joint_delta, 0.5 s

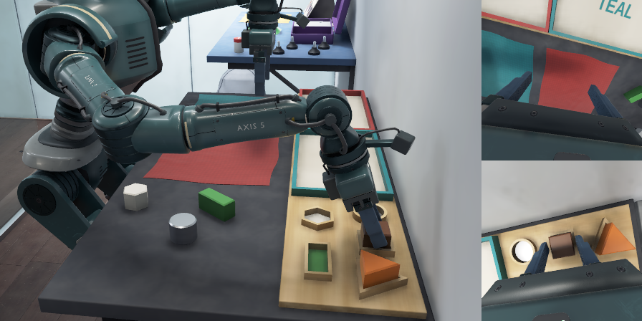R joints 73 53 -60 61 71 -74 4, 630 -459 47, 41 1 -91, 1 -100 0, 53. L joints 102 5 -84 85 102 -98 82, 413 -56 155, 0 0 -100, 0 -100 0, 110. Torso joints 323. Base. Camera 517 -1148 482, -13 89 -43, 99 14 -1

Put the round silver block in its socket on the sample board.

R513566526601527435504517 B500500500
